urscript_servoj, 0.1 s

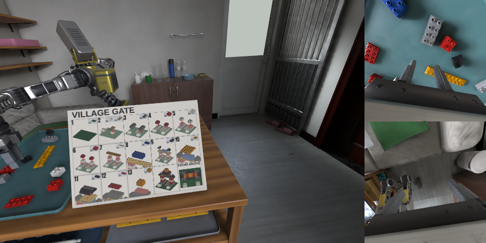R joints 43 97 -22 128 -73 103 -144, 281 -371 952, 0 0 -100, 0 -100 0, 110. L joints 82 57 89 63 97 95 -94, 74 742 848, 0 0 -100, 42 -91 0, 46. Torso joints 302. Base. Camera -519 1271 1210, -9 -89 -44, -99 12 -5
servoj([0.7476, 1.6960, -0.3867, 2.2295, -1.2684, 1.7979, -2.5168]) # right
rq_move(0) # right
servoj([1.4317, 0.9896, 1.5544, 1.0917, 1.6967, 1.6564, -1.6447]) # left
rq_move(147) # left
set_torso([0.302])
set_base([0.000, 0.000, 0.0000])

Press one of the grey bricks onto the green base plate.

servoj([0.7484, 1.6968, -0.3864, 2.2301, -1.2676, 1.7978, -2.5163]) # right
servoj([1.4589, 1.0100, 1.5314, 0.9010, 1.7066, 1.6362, -1.5658]) # left
set_base([0.000, 0.000, -0.0003])
